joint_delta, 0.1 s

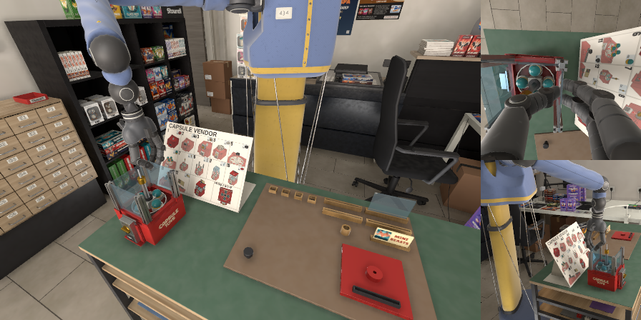R joints 100 69 -123 106 -69 0 -29, 608 -553 223, -8 2 -100, -89 45 8, 0, tips 0 -11 176, 15 9 178, -15 9 177. Torso joints 938. Base. Camera 1244 -208 650, -84 -4 -55, -3 100 -2

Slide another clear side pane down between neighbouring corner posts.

R489501501496512496500500t500528484i500476488m500477488 B500500500
